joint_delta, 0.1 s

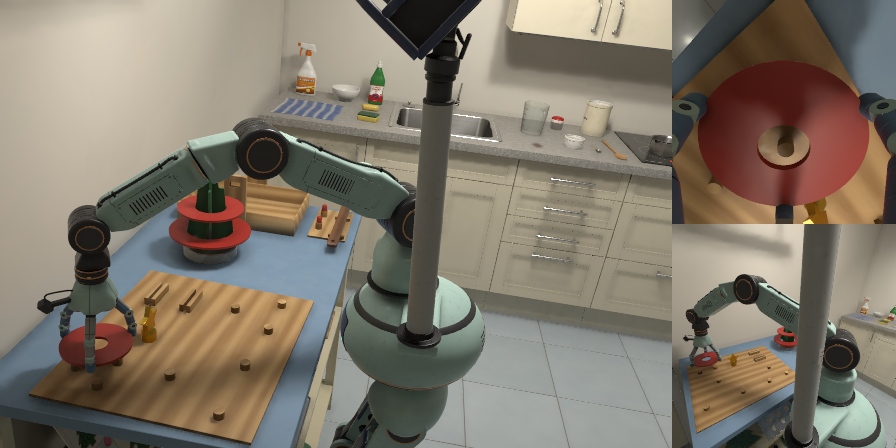R joints -30 56 62 -3 58 100, 559 332 80, 1 0 -100, 37 -93 0, 133, tips 0 -75 147, 64 36 148, -64 37 147. Torso joints 315. Base. Camera -31 1292 869, 12 -90 -42, -98 -18 10

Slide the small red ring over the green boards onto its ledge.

R522440551500509465485t500515503i480489504m520488503 B500500500
